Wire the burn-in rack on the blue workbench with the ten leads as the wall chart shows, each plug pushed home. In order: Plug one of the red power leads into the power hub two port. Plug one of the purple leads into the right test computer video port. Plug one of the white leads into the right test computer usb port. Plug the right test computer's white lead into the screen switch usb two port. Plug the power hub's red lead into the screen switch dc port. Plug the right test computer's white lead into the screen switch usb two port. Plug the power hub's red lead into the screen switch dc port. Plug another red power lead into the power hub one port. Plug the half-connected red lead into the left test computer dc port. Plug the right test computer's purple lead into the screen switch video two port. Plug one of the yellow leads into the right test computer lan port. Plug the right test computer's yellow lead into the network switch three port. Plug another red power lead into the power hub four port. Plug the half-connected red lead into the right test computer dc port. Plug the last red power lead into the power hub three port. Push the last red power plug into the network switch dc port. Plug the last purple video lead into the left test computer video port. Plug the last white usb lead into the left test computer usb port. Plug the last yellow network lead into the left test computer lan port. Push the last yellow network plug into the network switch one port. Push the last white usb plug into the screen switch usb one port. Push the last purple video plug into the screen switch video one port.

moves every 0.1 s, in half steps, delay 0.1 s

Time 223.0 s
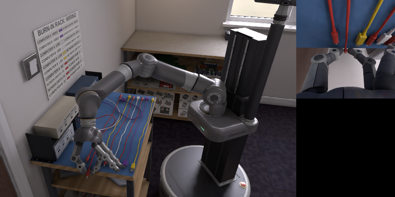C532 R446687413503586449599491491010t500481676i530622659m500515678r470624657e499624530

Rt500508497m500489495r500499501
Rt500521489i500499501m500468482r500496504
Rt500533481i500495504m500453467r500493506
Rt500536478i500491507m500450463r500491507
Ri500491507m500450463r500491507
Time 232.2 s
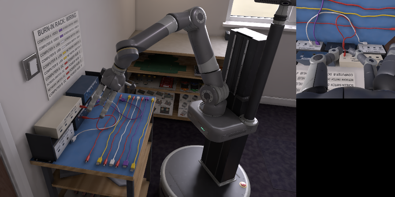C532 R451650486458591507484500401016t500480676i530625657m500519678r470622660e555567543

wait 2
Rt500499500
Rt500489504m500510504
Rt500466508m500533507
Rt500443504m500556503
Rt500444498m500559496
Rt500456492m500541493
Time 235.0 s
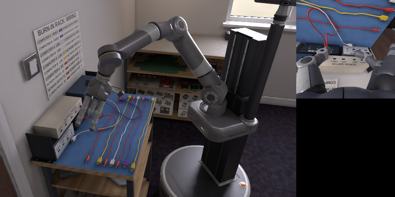C532 R440656465468595495495493400063t500446676i530625657m500533661r470621661e531580538

R482530492499498497500t500512488m500487500
R482532496499500497500t500512484m500489500
R484532499497500497500t500512488m500495499
R483530501t500509493m500497499
R484528503498498499500t500507498
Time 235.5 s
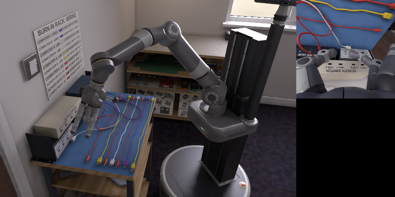C532 R436665463472596493496492400030t500466658i530625657m500519660r470621661e524586537

R488528504498500499500t500505500
R488526504498500499500t500505501
R491522501t500507501e485518508
R491518501499500497500e485518506
R491516501t500506500
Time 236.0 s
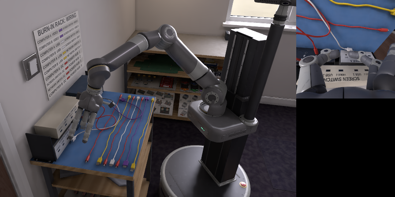C532 R432672464473596492496490401020t500475658i530625657m500518660r470621661e520590539

R493514502t500505500
R496510501t500502498i500498502m500495498r500503497
R497506501t500502500i500499500m500500501r500504496
R498504499t500503498i500498502m500495498r500503497
Rt500501500i500501499m500502501r500503497
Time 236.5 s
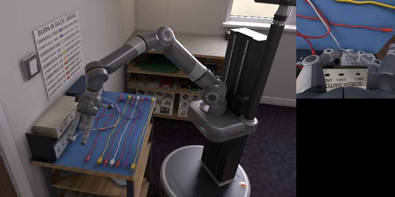C532 R431675464473596492496490401013t500479658i530623658m500516659r470620661e519592538

hold
Rt500500501r500503497
Ri500502498r500503497
Rr500503497
Rr500503497
hold
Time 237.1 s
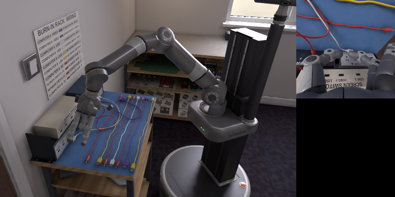C532 R431675464473596492496490401014t500480658i530622659m500517660r470616664e519592538

R499502502r500505496
R492518510
R485536520r500505496
R482546523r500505496
R482548522r500504496
R489542515
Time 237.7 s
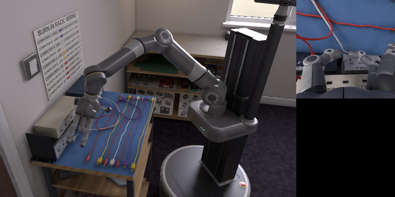C532 R428683468474596492496490401014t500480658i530622659m500517660r470621660e516596540

R494534511r500504496
R499518504r500503497e494512511
Re495510509
Rt500499501
Rr500503497
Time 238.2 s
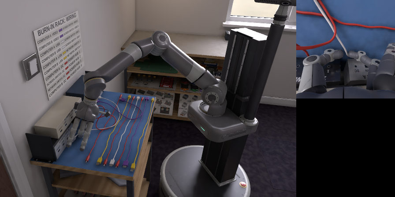C532 R426688470473596492496490401013t500481657i530622659m500517660r470620661e514598542

Rt500503501i500502498m500496500r500505495
R500504500498500499500m500495500
Rt500504501
Rm500495500
Rt500503501m500495500
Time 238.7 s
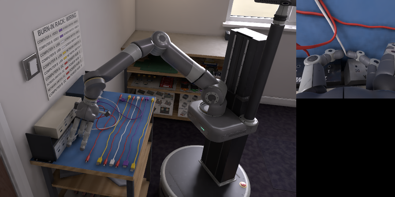C532 R426688471474596491496490401006t500484657i530622660m500513660r470619662e514599542

Rt500503501m500495500
Rt500504501m500495500
Rm500494500
Rt500504500m500494499
Rt500502499m500496498r500505496
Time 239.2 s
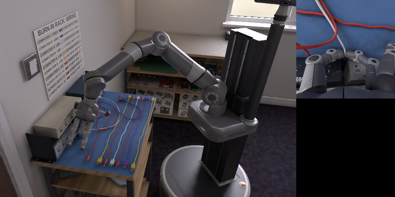C532 R426688471473596491496490401000t500486659i530621660m500509662r470619662e514598542

Rt500504498i500500499m500493496r500503498
Rt500506497i500496503m500490494r500498502
Ri500493506r500492506
Ri500494505r500492506
Ri500495503r500492506
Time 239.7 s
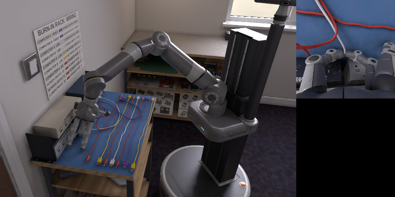C532 R426688471474596491496490401000t500486658i530614666m500507661r470616664e514599542

Ri500495503r500492505
Rr500492505
Ri500498501r500493504
R508496490r500493504
R516484478503498499500i500499501r500493504
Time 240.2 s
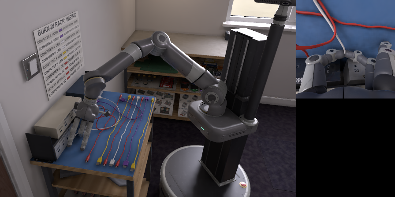C532 R426688470474596490496488401000t500486658i530609670m500507661r470605672e515598543

R523484461503492497500r500494503
R523490451503486497500t500505498m500493496
R524496447502484494500t500503499m500495497
R528496448500486494500i500504497r500502499
R533498456500490494500i500505496r500505497
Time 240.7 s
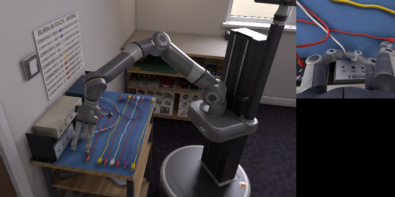C532 R433685458478597489506490401000t500486658i530608671m500508661r470598675e513598536

R540502467502492494500i500505496m500495497r500507496
R541502478500496494500i500506496
R536502487r500504498
R521502494501500498500i500506496r500503498
Re497504503
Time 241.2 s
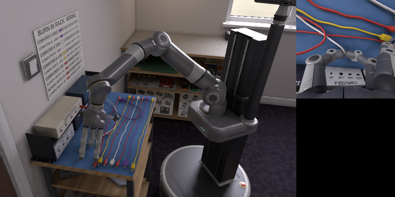C532 R443686451483598488510490401000t500486658i530612667m500508661r470605671e515595534

hold
hold
hold
hold
hold
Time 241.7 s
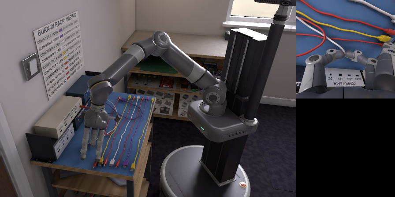C532 R443686451484598488510490401000t500486658i530613666m500508661r470607670e514596535

Rt500501499i500503497m500497498r500504498
Rt500498500i500505496m500503499r500511493
Rt500495500i500510492m500508499r500514490
Rt500494500m500508499r500513490
Ri500508493m500507500
Ri500505496m500503500
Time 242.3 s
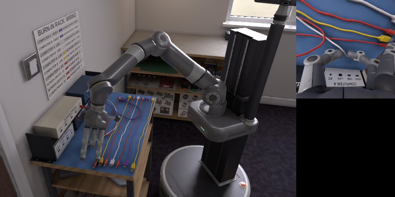C532 R443686451484598488510490401013t500481658i530621660m500517660r470624658e514596535

Rt500499500r500501499
hold
R500482500500498500500
R499462497500494500500
R494464492500476500500r500502498
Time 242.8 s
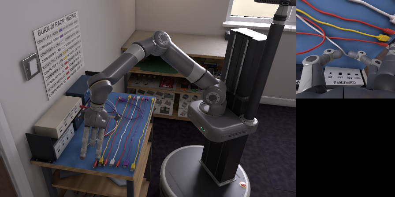C532 R443682451484598488512490401015t500480658i530624657m500518660r470623659e515595535

R488482485500456500500
R485494480501442498500
R484494478500436500500e474534489
R482496477500436500500r500503497e472538484
R484496478500436500500e472536476
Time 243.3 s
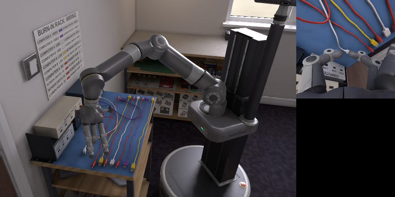C532 R439678446493598481561490421015t500480658i530625657m500518660r470623659e510602532

R484496478500438500500
R485496480500442500500
R489498484500456500500
R491500489500470500500
R496500494499482502500
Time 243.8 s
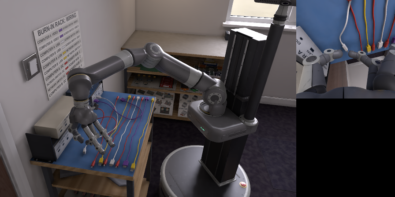C532 R436678441503598480590489458015t500480658i530625657m500518660r470622659e505609524

hold
hold
R500498500
hold
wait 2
R509494505492496504500
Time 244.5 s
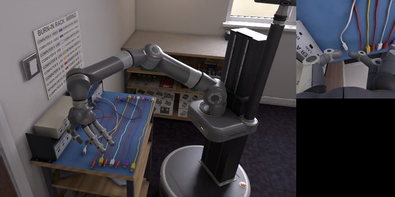C532 R436678440502598480591490461015t500480658i530625657m500518660r470622659e505609523

R518488510482490511500
R525482515472486514500e516500604
R529480514466484514500
R525482513471486511500
R518486510479490508500
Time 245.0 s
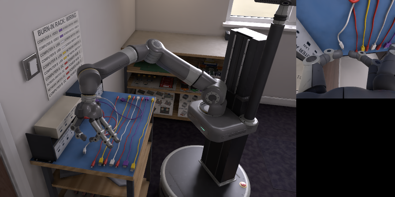C532 R442673443495591458596493474015t500480658i530625657m500518660r470622659e509609547

R509494503489494503500
hold
hold
hold
hold
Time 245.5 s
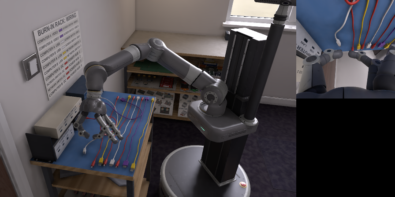C532 R443672443495588453597493477015t500480658i530625657m500518660r470622659e510610551

hold
Rt500498503m500503503
Rt500483514m500518513
Rt500459521m500544520
Rt500441516m500559515
R500498500t500447506m500552504
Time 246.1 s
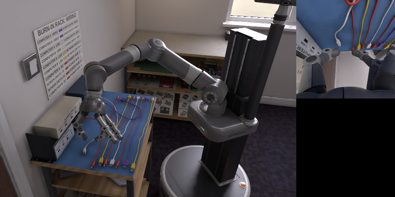C532 R443672443495588453597493477091t500445679i530625657m500559681r470622659e510610551

Rt500463497m500532497
Rt500481495
Rt500492497
hold
R498502499498500499500t500507499m500491500r500502498
